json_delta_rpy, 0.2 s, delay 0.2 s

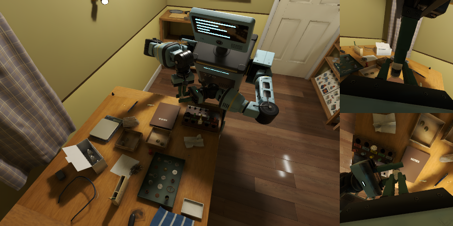R 516 -96 226, 0 0 -100, 71 -70 0, 10. L 526 -105 192, 72 -70 0, -70 -72 -2, 33. Base. Camera 1201 190 843, -61 -32 -72, -46 89 0

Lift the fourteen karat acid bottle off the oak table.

{"right": {"grip": 0.07}, "left": {"grip": 0.23}}
